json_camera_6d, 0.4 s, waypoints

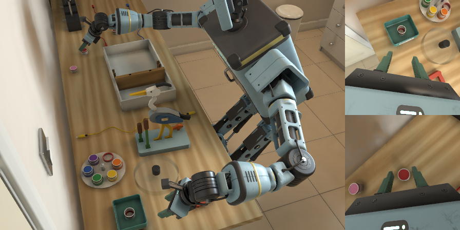R -488 -377 1856, -61 46 64, 22 -68 70, 50. L -22 291 1083, -54 45 71, 34 -66 68, 54. Base. Camera 1079, 0 -71 -70
{"right": {"position": [-0.488, -0.377, 1.856], "rotation": [-0.761, -0.566, -0.316, 0.218, -0.683, 0.698], "gripper": 0.050}, "left": {"position": [-0.022, 0.291, 1.083], "rotation": [-0.772, -0.603, -0.202, 0.335, -0.656, 0.676], "gripper": 0.054}, "base": [0.000, 0.000, 0.000]}

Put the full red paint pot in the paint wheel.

{"right": {"position": [-0.488, -0.365, 1.868], "rotation": [-0.759, -0.568, -0.318, 0.218, -0.683, 0.697], "gripper": 0.050}, "left": {"position": [-0.022, 0.291, 1.083], "rotation": [-0.771, -0.603, -0.203, 0.335, -0.656, 0.676], "gripper": 0.054}, "base": [0.000, 0.000, 0.000]}
